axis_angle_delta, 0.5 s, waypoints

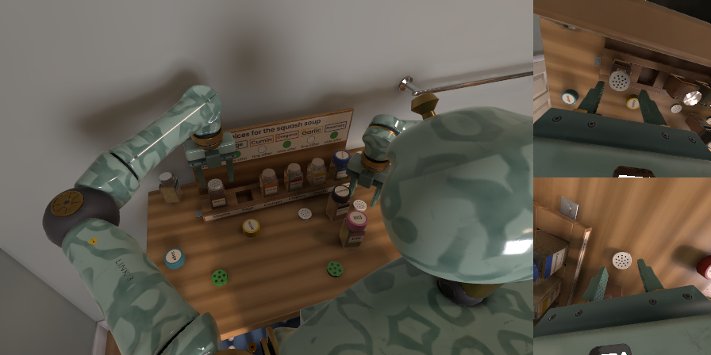R 473 -178 44, 0 1 -100, -79 -61 -1, 53. L 575 200 128, 0 0 -100, 2 -100 0, 60. Base. Camera 60 209 609, 70 -19 -69, -28 -96 -2

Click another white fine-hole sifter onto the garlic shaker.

right position: 0.0 -0.3 -0.3; rotation: 0.00 0.00 1.00 11.8
left position: -7.9 -5.4 -2.1; rotation: 0.02 0.07 1.00 5.8
